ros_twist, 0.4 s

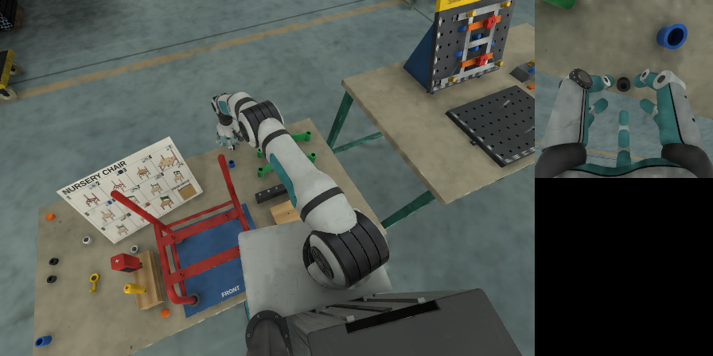R 729 205 59, 0 0 -100, 42 91 0, 55, tips 0 -36 147, 34 -11 147, 21 29 146, -21 29 146, -34 -11 147. Base. Head -12 62. Camera 7 175 990, 46 -10 -88, -21 -98 0

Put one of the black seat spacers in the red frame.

twist: {linear: {x: 0.001, y: 0.001, z: -0.029}, angular: {x: 0.01, y: 0.00, z: -0.01}}
gripper: {position: 0.050}
thumb: {thumb_x: 0.000, thumb_y: 0.006, thumb_z: -0.001}
index: {index_x: -0.008, index_y: 0.003, index_z: -0.002}
middle: {middle_x: -0.006, middle_y: -0.005, middle_z: -0.001}
ring: {ring_x: 0.005, ring_y: -0.005, ring_z: -0.002}
little: {little_x: 0.008, little_y: 0.003, little_z: -0.002}
cmd_vel: {linear: {x: 0.000, y: 0.000}, angular: {z: 0.000}}
head: {pan: 0.00, tilt: 0.00}
